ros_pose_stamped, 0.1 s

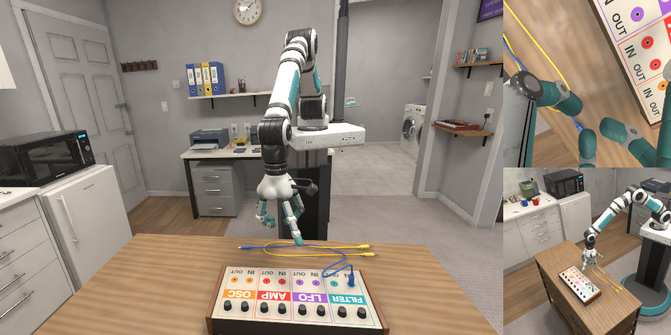R 617 -290 140, 7 0 -100, -11 -99 0, 25, tips 0 -21 133, 111 -36 131, 12 17 133, -12 17 132, -112 -36 130. Base. Camera 1172 -397 505, -94 7 -33, 10 99 -7
pose: {position: {x: 0.6167, y: -0.2895, z: 0.1404}, orientation: {x: -0.998, y: 0.053, z: -0.035, w: 0.000}}
gripper: {position: 0.0250}
thumb: {thumb_x: 0.0000, thumb_y: -0.0207, thumb_z: 0.1330}
index: {index_x: 0.1113, index_y: -0.0360, index_z: 0.1307}
middle: {middle_x: 0.0118, middle_y: 0.0167, middle_z: 0.1325}
ring: {ring_x: -0.0116, ring_y: 0.0166, ring_z: 0.1325}
little: {little_x: -0.1117, little_y: -0.0361, little_z: 0.1303}
base: {forward: 0.0000, left: 0.0000, turn_left: 0.000}

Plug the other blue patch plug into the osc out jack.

pose: {position: {x: 0.6049, y: -0.3003, z: 0.1403}, orientation: {x: -0.979, y: 0.200, z: -0.030, w: 0.000}}
thumb: {thumb_x: 0.0000, thumb_y: -0.0206, thumb_z: 0.1330}
index: {index_x: 0.1133, index_y: -0.0371, index_z: 0.1287}
middle: {middle_x: 0.0117, middle_y: 0.0167, middle_z: 0.1326}
ring: {ring_x: -0.0115, ring_y: 0.0166, ring_z: 0.1325}
little: {little_x: -0.1134, little_y: -0.0366, little_z: 0.1285}
